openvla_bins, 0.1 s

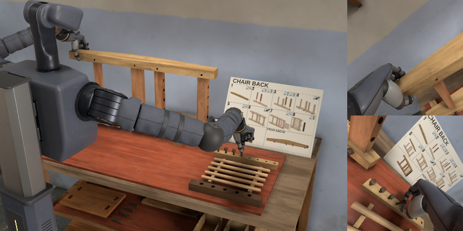R 287 137 1839, 15 91 39, 41 -42 81, 2, tips 15 34 124, 16 59 125, 6 44 66, -10 41 58, -21 41 53. L -429 -287 2054, 17 79 59, -39 60 -69, 45, tips 15 -16 124, 21 -77 125, 4 -76 125, -13 -75 122, -27 -76 109. Base. Camera 1000, -1 -90 -43

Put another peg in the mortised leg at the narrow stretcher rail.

126 122 120 128 128 128 0 128 128 128 128 128 128 128 128 127 128 128 128 128 128 128 128 128 128 128 128 128 80 129 127 127 128 128 128 128 128 128 128 128 128 128 128 128 128 128 128
